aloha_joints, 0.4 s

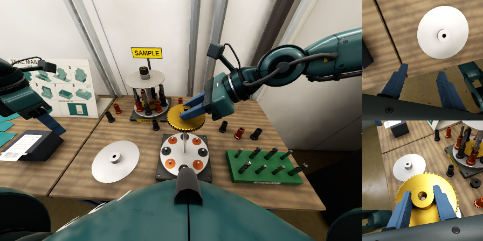R joints 139 40 -129 129 -43 18 -24, 363 -2 266, 15 75 -65, 98 -19 0, 36. L joints 146 86 -126 124 -75 104 9, 320 370 232, 0 0 -100, -50 -87 0, 50. Torso joints 409. Base. Camera 110 3 488, 69 3 -72, 4 -100 0
[2.545, 1.497, -2.192, 2.163, -1.316, 1.821, 0.156, 0.45, 2.419, 0.692, -2.254, 2.254, -0.752, 0.314, -0.418, 0.32, 0.409, 0.000, 0.000, 0.000]

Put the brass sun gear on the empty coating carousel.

[2.546, 1.499, -2.192, 2.165, -1.317, 1.822, 0.156, 0.45, 2.386, 0.674, -2.305, 2.276, -0.796, 0.237, -0.425, 0.00, 0.409, 0.000, 0.000, 0.000]
